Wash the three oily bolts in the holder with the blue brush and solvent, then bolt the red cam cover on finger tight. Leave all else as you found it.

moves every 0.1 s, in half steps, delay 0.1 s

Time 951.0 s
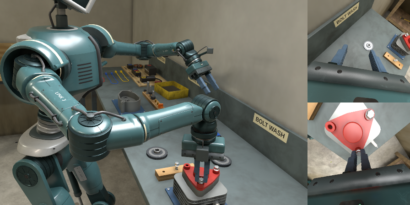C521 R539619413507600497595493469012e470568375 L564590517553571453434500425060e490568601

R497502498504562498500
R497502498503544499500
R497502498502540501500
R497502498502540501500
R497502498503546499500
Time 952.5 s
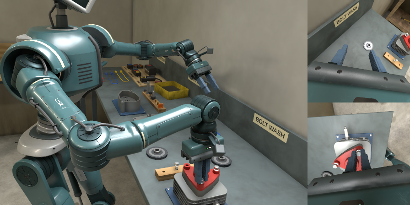C521 R539619413507600497409506460012e469575377 L564590517553571453434500425060e490568601

R498502499507622497500
R498502499507614497500
R498502499506574499500
R498500499503530499500
hold
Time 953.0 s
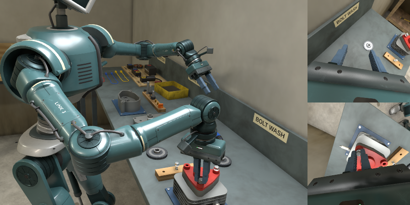C521 R539620413507600497414508550012e469578378 L564590517553571453434500425060e490568601

hold
R498500499496450502512
R498500499493402503500
R500500500492378502500
R502500501493378500500
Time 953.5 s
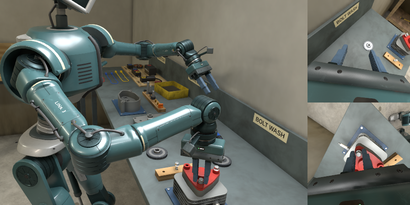C521 R539620412506600498403507524023e469577378 L564590517553571453434500425060e490568601

R502500501494378501500
R500498500493380503500
R500498500492380502500
R500500500492380502500
R500500500493378503500
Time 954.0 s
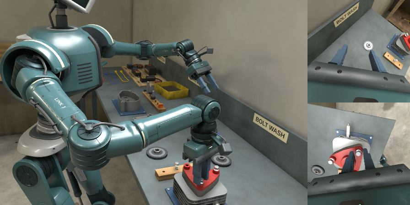C521 R539620413507600497433503425024e470573376 L564590517553571453434500425060e490568601

R500500500493378503500
R502500501494378501500
R500500500494378501500
R500500500493380503500
R500500500492380502500
